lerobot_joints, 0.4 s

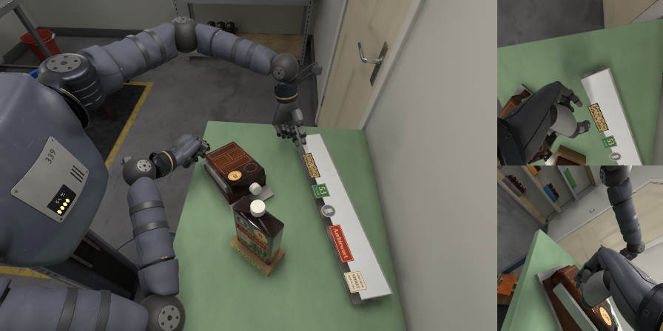R joints 50 -2 -93 116 -3 -69 40, 314 246 107, 45 30 -84, 24 87 44, 0, tips 21 44 81, 17 46 124, 6 44 75, -10 40 66, -22 39 60. L joints 81 59 -86 85 -85 71 -37, 605 309 120, 41 -70 -59, 27 -52 81, 19, tips 15 -23 125, 15 -70 125, 6 -43 74, -10 -40 66, -21 -39 59. Torso joints 690. Camera 508 -240 726, -7 59 -80, 100 8 -3
{"right_j1.pos": 50.0, "right_j2.pos": -2.3, "right_j3.pos": -92.6, "right_j4.pos": 115.8, "right_j5.pos": -2.5, "right_j6.pos": -68.5, "right_j7.pos": 39.8, "right_grip.pos": 0, "right_thumb_x.pos": 21.2, "right_thumb_y.pos": 43.7, "right_thumb_z.pos": 80.6, "right_index_x.pos": 17.4, "right_index_y.pos": 46.4, "right_index_z.pos": 124.0, "right_middle_x.pos": 5.9, "right_middle_y.pos": 43.6, "right_middle_z.pos": 74.6, "right_ring_x.pos": -10.3, "right_ring_y.pos": 40.4, "right_ring_z.pos": 66.5, "right_little_x.pos": -22.3, "right_little_y.pos": 39.2, "right_little_z.pos": 59.9, "left_j1.pos": 81.3, "left_j2.pos": 59.3, "left_j3.pos": -86.3, "left_j4.pos": 84.8, "left_j5.pos": -84.8, "left_j6.pos": 71.4, "left_j7.pos": -37.3, "left_grip.pos": 19, "left_thumb_x.pos": 15.0, "left_thumb_y.pos": -23.2, "left_thumb_z.pos": 124.6, "left_index_x.pos": 14.9, "left_index_y.pos": -70.5, "left_index_z.pos": 125.4, "left_middle_x.pos": 6.3, "left_middle_y.pos": -43.4, "left_middle_z.pos": 74.2, "left_ring_x.pos": -9.7, "left_ring_y.pos": -39.8, "left_ring_z.pos": 66.0, "left_little_x.pos": -20.9, "left_little_y.pos": -39.1, "left_little_z.pos": 59.3, "t1.pos": 690.2}

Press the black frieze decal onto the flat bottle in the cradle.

{"right_j1.pos": 45.8, "right_j2.pos": -4.7, "right_j3.pos": -92.0, "right_j4.pos": 114.3, "right_j5.pos": -4.9, "right_j6.pos": -69.4, "right_j7.pos": 37.0, "right_grip.pos": 0, "right_thumb_x.pos": 20.9, "right_thumb_y.pos": 43.9, "right_thumb_z.pos": 80.7, "right_index_x.pos": 17.7, "right_index_y.pos": 48.2, "right_index_z.pos": 124.5, "right_middle_x.pos": 6.2, "right_middle_y.pos": 43.5, "right_middle_z.pos": 74.8, "right_ring_x.pos": -10.2, "right_ring_y.pos": 39.7, "right_ring_z.pos": 66.8, "right_little_x.pos": -22.2, "right_little_y.pos": 38.5, "right_little_z.pos": 60.6, "left_j1.pos": 80.3, "left_j2.pos": 58.2, "left_j3.pos": -86.7, "left_j4.pos": 82.5, "left_j5.pos": -85.0, "left_j6.pos": 70.2, "left_j7.pos": -36.0, "left_grip.pos": 19, "left_thumb_x.pos": 15.1, "left_thumb_y.pos": -22.9, "left_thumb_z.pos": 124.6, "left_index_x.pos": 14.5, "left_index_y.pos": -70.5, "left_index_z.pos": 125.4, "left_middle_x.pos": 6.2, "left_middle_y.pos": -43.6, "left_middle_z.pos": 74.0, "left_ring_x.pos": -9.8, "left_ring_y.pos": -39.9, "left_ring_z.pos": 65.7, "left_little_x.pos": -20.4, "left_little_y.pos": -39.0, "left_little_z.pos": 58.5, "t1.pos": 690.2}
